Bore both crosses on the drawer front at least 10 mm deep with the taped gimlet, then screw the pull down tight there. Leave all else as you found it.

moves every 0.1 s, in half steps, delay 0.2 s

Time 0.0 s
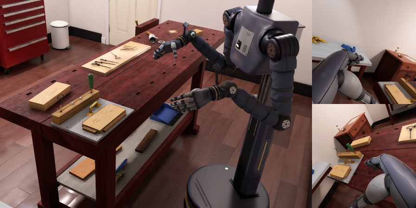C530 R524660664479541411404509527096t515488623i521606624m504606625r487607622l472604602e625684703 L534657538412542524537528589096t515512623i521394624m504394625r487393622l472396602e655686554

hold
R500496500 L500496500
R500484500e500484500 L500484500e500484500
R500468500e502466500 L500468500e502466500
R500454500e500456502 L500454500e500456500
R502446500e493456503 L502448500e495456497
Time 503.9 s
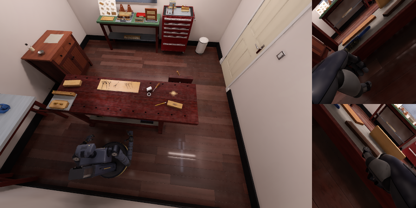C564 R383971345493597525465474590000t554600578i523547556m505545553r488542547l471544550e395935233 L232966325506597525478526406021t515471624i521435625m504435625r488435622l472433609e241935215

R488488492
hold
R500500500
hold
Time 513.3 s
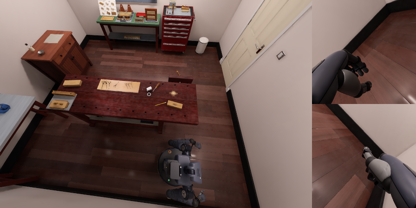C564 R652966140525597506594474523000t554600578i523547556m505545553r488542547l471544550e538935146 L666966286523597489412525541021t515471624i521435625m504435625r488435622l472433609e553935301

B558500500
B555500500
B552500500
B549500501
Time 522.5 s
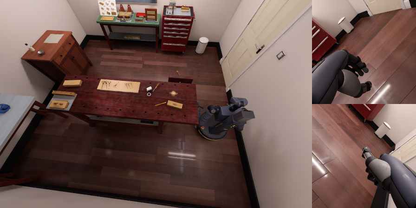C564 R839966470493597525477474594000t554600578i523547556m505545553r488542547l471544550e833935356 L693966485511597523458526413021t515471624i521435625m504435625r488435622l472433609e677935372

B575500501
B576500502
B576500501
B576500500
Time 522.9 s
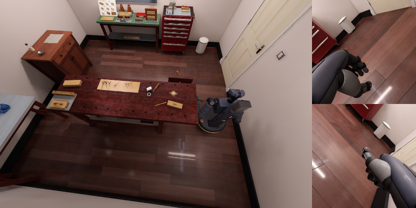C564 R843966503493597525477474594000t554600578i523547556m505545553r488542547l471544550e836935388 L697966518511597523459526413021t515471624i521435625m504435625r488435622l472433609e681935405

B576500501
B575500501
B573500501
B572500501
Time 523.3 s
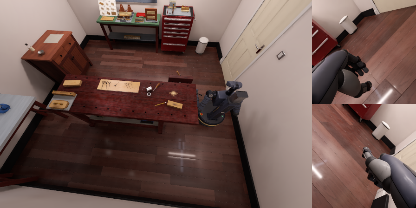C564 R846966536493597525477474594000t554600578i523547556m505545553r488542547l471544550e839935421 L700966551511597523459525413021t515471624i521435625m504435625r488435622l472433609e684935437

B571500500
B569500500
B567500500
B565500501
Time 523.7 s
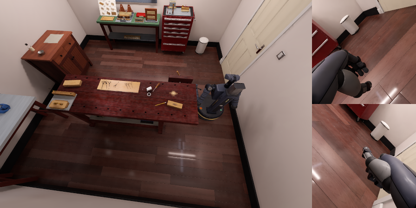C564 R849966567493597525476474594000t554600578i523547556m505545553r488542547l471544550e843935453 L703966582511597523459525413021t515471624i521435625m504435625r488435622l472433609e687935468

B563500501
B560500501
B557500500
B554500500
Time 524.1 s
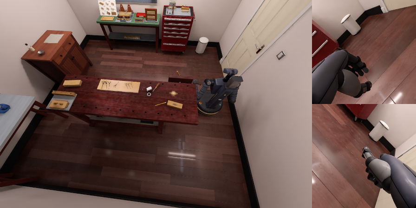C564 R852966595493597525476474594000t554600578i523547556m505545553r488542547l471544550e845935481 L706966609511597523459525412021t515471624i521435625m504435625r488435622l472433609e690935497

B551500500
B548500500
B544500500
B540500500
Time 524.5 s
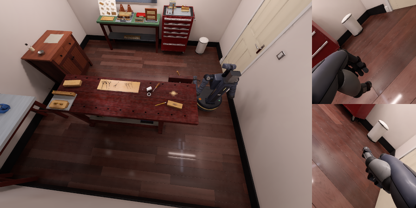C564 R854966618493597525476474594000t554600578i523547556m505545553r488542547l471544550e848935505 L708966632511597523459525412021t515471624i521435625m504435625r488435622l472433609e692935520

B537500501
B533500501
B529500500
B524500500
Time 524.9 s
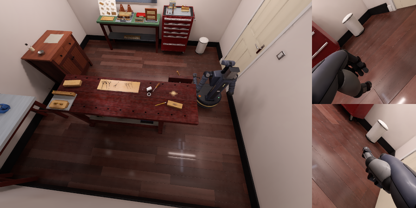C564 R855966635493597525476474594000t554600578i523547556m505545553r488542547l471544550e849935523 L709966649511597523459525412021t515471624i521435625m504435625r488435622l472433609e694935538

B520500500
B516500500
B512500500
B508500500
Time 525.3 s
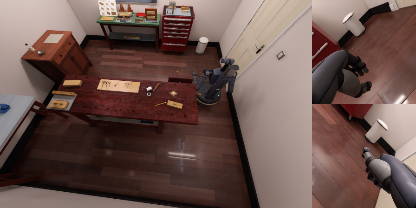C564 R856966645493597525476474594000t554600578i523547556m505545553r488542547l471544550e851935534 L710966659511597523459525412021t515471624i521435625m504435625r488435622l472433609e695935549

hold
B503500503
B507500509
B513500516
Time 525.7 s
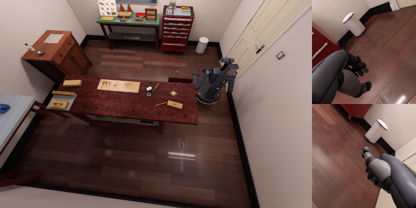C564 R856966648493597525476474594000t554600578i523547556m505545553r488542547l471544550e851935538 L710966662511597523459525412021t515471624i521435625m504435625r488435622l472433609e696935553

B518500523
R499500502 B524500530
L500500500 B529501538
B534501544
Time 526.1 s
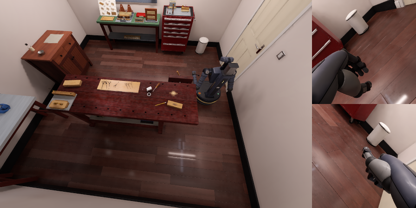C564 R853966658492597525471474592000t554600578i523547556m505545553r488542547l471544550e852935546 L706966665510597524464526410021t515471624i521435625m504435625r488435622l472433609e697935554

L498500499 B539502549
B543502554
R499500502 B547502559
B551503563
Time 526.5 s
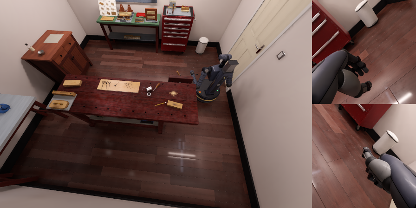C564 R840966684489597523459474587000t554600578i523547556m505545553r488542547l471544550e855935570 L694966669506597525476526406021t515471624i521435625m504435625r488435622l472433609e699935559

B555503569
B558504573
B561504576
B563505579
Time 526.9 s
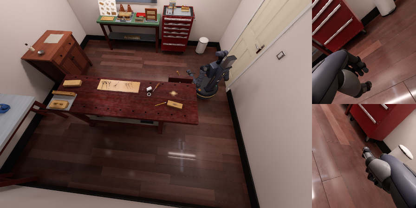C564 R816966717484597521443474578000t554600578i523547556m505545553r488542547l471544550e853935607 L675966674501597526495526403021t515471624i521435625m504435625r488435622l472433609e702935566

B565505580
B567505582
B568505582
B568506584
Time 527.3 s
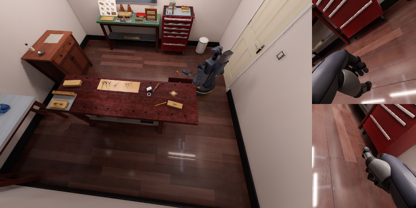C564 R778966750480597516426474562000t554600578i523547556m505545553r488542547l471544550e841935652 L652966675495597525518526405021t515471624i521435625m504435625r488435622l472433609e704935576

L501500498 B568506584
B567506582
B566505580
B565505579
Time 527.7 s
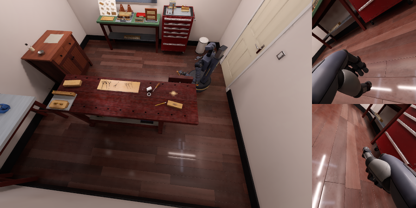C564 R730966774476597510412474541000t554600578i523547556m505545553r488542547l471544550e816935695 L628966669489597523542526413021t515471624i521435625m504435625r488435622l472433609e704935587

B564505578
B561505576
B558505572
B555505567
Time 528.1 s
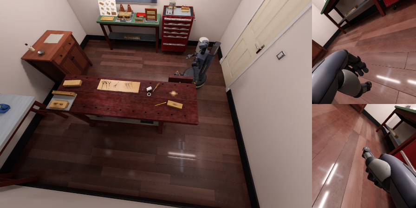C564 R681966785475597504405474518000t554600578i523547556m505545553r488542547l471544550e783935730 L607966659484597520562525426021t515471624i521435625m504435625r488435622l472433609e700935598

B552504562
B548504557
B544503553
B540503547
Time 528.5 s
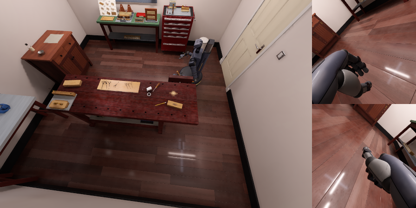C564 R638966785474597499403474498000t554600578i523547556m505545553r488542547l471544550e748935752 L591966646480597516576526440021t515471624i521435625m504435625r488435622l472433609e695935605

L499500502 B535502540
B530502534
B524502527
R502500501 B519501520
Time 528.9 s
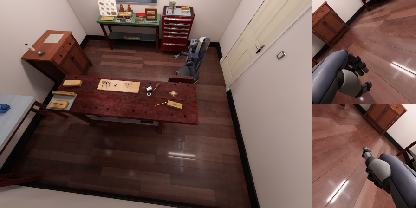C564 R608966779475597495405474484000t554600578i523547556m505545553r488542547l471544550e720935763 L582966635478597513584525452021t515471624i521435625m504435625r488435622l472433609e690935610

L500498500 B513501513
R502500501 B508501508
hold
B503501502
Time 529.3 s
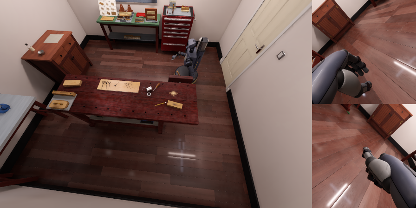C564 R595966776475597494406474478000t554600578i523547556m505545553r488542547l471544550e706935767 L578966630477597512587525457021t515471624i521435625m504435625r488435622l472433609e687935613

B507501502
B513501501
R500500500 B518501498
B523501496
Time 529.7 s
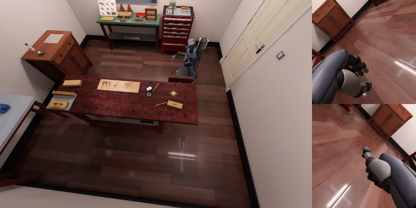C564 R592966775475597494406474478000t554600578i523547556m505545553r488542547l471544550e704935768 L576966630477597511587526458021t515471624i521435625m504435625r488435622l472433609e686935613

B528501494
B532500491
B536500489
B541500489
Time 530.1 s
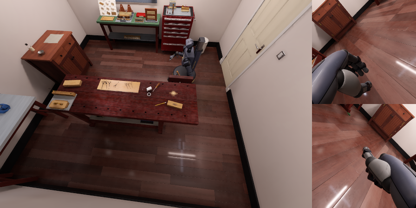C564 R581966775475597493406474476000t554600578i523547556m505545553r488542547l471544550e693935769 L567966629477597511587526459021t515471624i521435625m504435625r488435622l472433609e678935614

B546499490
B550499490
L499500502 B553499492
B556498493
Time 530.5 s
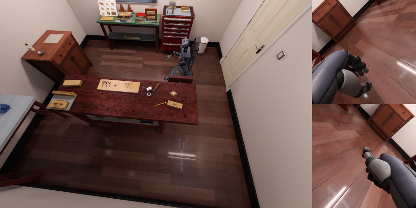C564 R563966778475597494406474477000t554600578i523547556m505545553r488542547l471544550e676935771 L548966632477597511587526458021t515471624i521435625m504435625r488435622l472433609e660935616

B559498493
B563498496
B566498498
B568498498
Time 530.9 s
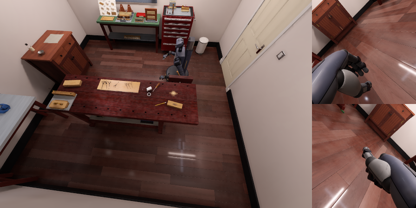C564 R539966781475597494406474478000t554600578i523547556m505545553r488542547l471544550e653935773 L522966636477597511587526457021t515471624i521435625m504435625r488435622l472433609e635935618

B570498499
B572499501
B573499502
B574499501
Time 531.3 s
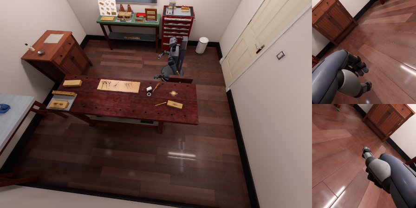C564 R510966786475597494406474479000t554600578i523547556m505545553r488542547l471544550e625935776 L492966640477597512586526456021t515471624i521435625m504435625r488435622l472433609e605935622

B575499501
B575499502
B575499502
B575499502
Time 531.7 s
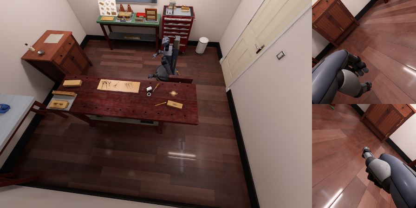C564 R478966790475597494406474479000t554600578i523547556m505545553r488542547l471544550e593935780 L460966644477597512586525456021t515471624i521435625m504435625r488435622l472433609e573935626

B574499502
B573500502
B572500501
B571500500
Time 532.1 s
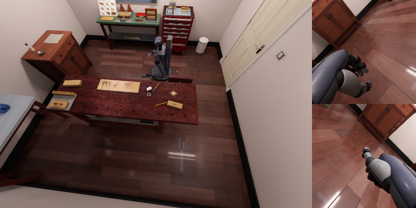C564 R446966794475597494406474479000t554600578i523547556m505545553r488542547l471544550e561935784 L428966649477597512586525456021t515471624i521435625m504435625r488435622l472433609e541935630

B568499499
B566500500
B563500501
B561500501
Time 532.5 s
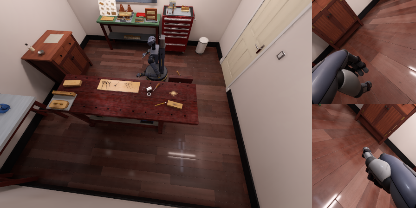C564 R417966798475597494406474479000t554600578i523547556m505545553r488542547l471544550e530935788 L398966653477597512586525456021t515471624i521435625m504435625r488435622l472433609e510935633

B557500499
B554500500
B550500500
B546500500
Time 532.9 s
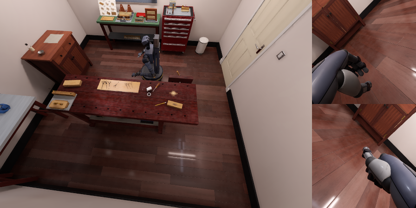C564 R391966801475597494406474479000t554600578i523547556m505545553r488542547l471544550e504935791 L372966656477597512586525456021t515471624i521435625m504435625r488435622l472433609e484935637

B542500500
B538500500
B533500499
B528500499
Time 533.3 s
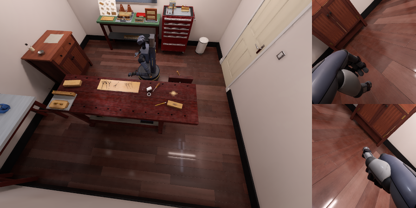C564 R371966803475597494406474479000t554600578i523547556m505545553r488542547l471544550e484935794 L353966658477597512586525456021t515471624i521435625m504435625r488435622l472433609e464935639

B524500500
B519500500
B514500500
B508500499
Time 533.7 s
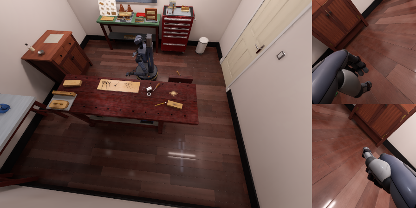C564 R360966805475597494406474479000t554600578i523547556m505545553r488542547l471544550e471935796 L341966660477597512586525456021t515471624i521435625m504435625r488435622l472433609e451935641

B504500499
B506500505
B516500517
B530500533
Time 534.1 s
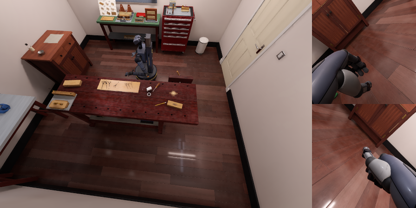C564 R356966805475597494406474479000t554600578i523547556m505545553r488542547l471544550e467935796 L338966660477597512586526456021t515471624i521435625m504435625r488435622l472433609e447935642

L499502497 B542501547
R497500498 B551502559
B558503566
B562504571
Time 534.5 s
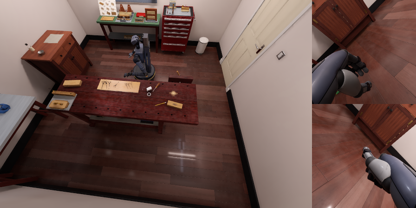C564 R334966798475597491408474469000t554600578i523547556m505545553r488542547l471544550e449935800 L331965651476597509590526466021t515471624i521435625m504435625r488435622l472433609e442935644

B564504573
R500500500 B563504570
B559504565
B552504559
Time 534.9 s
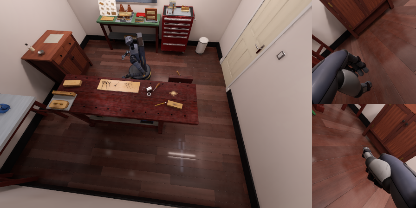C564 R294965776478597487417474451000t554600578i523547556m505545553r488542547l471544550e407935802 L321966632475597504595526485021t515471624i521435625m504435625r488435622l472433609e432935648

B542503548
B531502533
B519501518
R502498501
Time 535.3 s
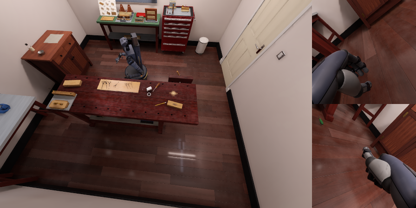C564 R265966753481597483426474438000t554600578i523547556m505545553r488542547l471544550e370935797 L316966616475597500597525501021t515471624i521435625m504435625r488435622l472433609e422935649

R502498504 L499498502
hold
hold
hold
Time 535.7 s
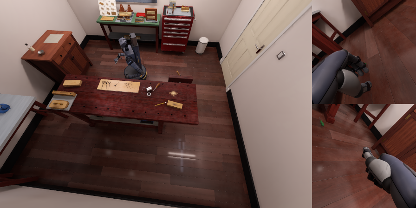C564 R262965750481597483427474437000t554600578i523547556m505545553r488542547l471544550e363935795 L315965614474597499597526503021t515471624i521435625m504435625r488435622l472433609e419935649

hold
B503500500
B511500500
B522500500
B533500499
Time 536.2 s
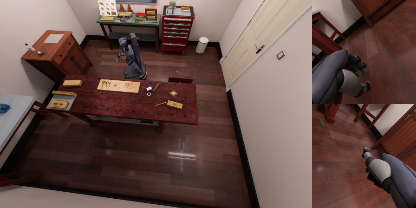C564 R262965750481597483427474437000t554600578i523547556m505545553r488542547l471544550e363935795 L315965613474597499597526503021t515471624i521435625m504435625r488435622l472433609e419935649

B542500498
B550500498
B557500499
B562500499
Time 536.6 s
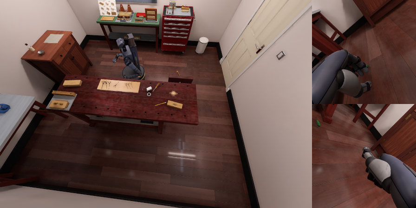C564 R249965745481597483427474436000t554600578i523547556m505545553r488542547l471544550e351935790 L303965609474597499597526503021t515471624i521435625m504435625r488435622l472433609e407935645

B565500499
B567500500
B568500500
B567500500
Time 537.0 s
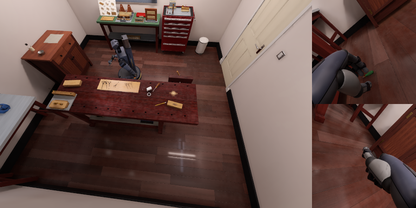C564 R225965736481597483427474437000t554600578i523547556m505545553r488542547l471544550e326935781 L278966599474597499597526503021t515471624i521435625m504435625r488435622l472433609e383935635

B563500500
B558500501
B552500501
B544500500
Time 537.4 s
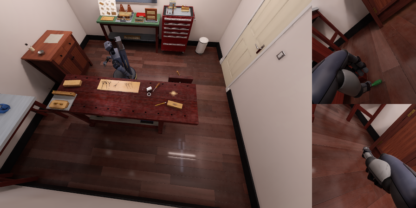C564 R198966725481597483427474437000t554600578i523547556m505545553r488542547l471544550e299935770 L251966589475597499597525503021t515471624i521435625m504435625r488435622l472433609e356935625

B535500500
B525500500
B515500500
B506500502
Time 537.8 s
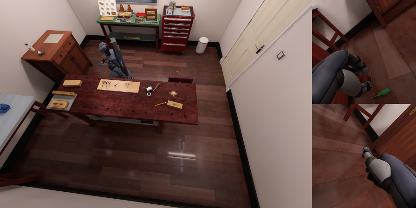C564 R180966718481597483427474436000t554600578i523547556m505545553r488542547l471544550e281935763 L233966582475597499597525503021t515471624i521435625m504435625r488435622l472433609e338935617

B502500510
B504500524
B507500539
R499500497 L501500498 B510500551
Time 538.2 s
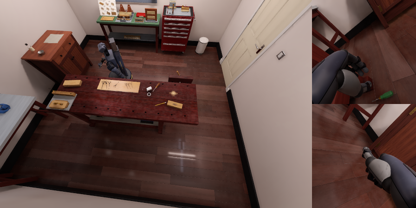C564 R176965716481597483428474436000t554600578i523547556m505545553r488542547l471544550e277935762 L230965580475597499597526504021t515471624i521435625m504435625r488435622l472433609e334935616

L503500499 B512500560
B514501567
R498500499 B515501572
B515501574
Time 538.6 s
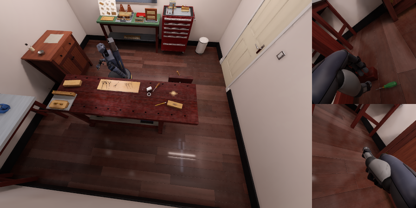C564 R168965698483597480437474426000t554600578i523547556m505545553r488542547l471544550e262935758 L242965571475597496595526517021t515471624i521435625m504435625r488435622l472433609e339935622

B515501574
B514501571
B513501565
B511501556
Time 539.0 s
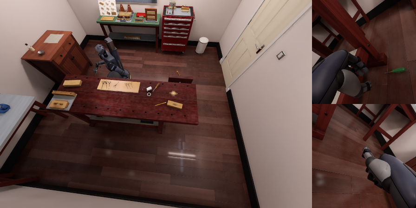C564 R161965669488597477455474414000t554600578i523547556m505545553r488542547l471544550e239935747 L261966561476597490589526538021t515471624i521435625m504435625r488435622l472433609e345935633

B509500545
B507500532
R501500503 B504500519
L498500499
